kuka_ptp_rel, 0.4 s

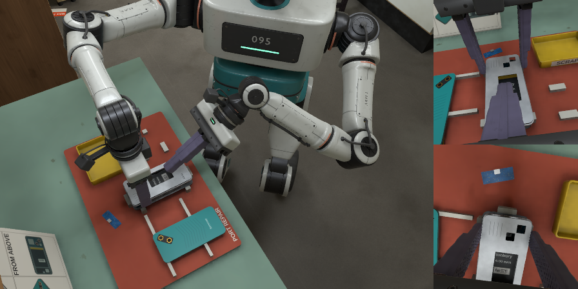R joints 109 32 -99 73 -75 96 89, 547 -207 50, 0 0 -100, -74 -67 0, 73. L joints 68 10 -62 112 -140 77 39, 487 -144 76, 55 -61 -57, -74 -67 0, 0. Torso joints 201. Camera 931 59 870, -55 -12 -83, -23 97 1

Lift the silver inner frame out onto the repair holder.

R: PTP_REL {A1 2.82, A2 12.28, A3 0.66, A4 17.97, A5 0.37, A6 0.79, A7 5.95}
R: GRIP(62.0)
L: PTP_REL {A1 0.18, A2 0.98, A3 0.44, A4 1.59, A5 1.36, A6 1.59, A7 0.18}
L: GRIP(40.0)
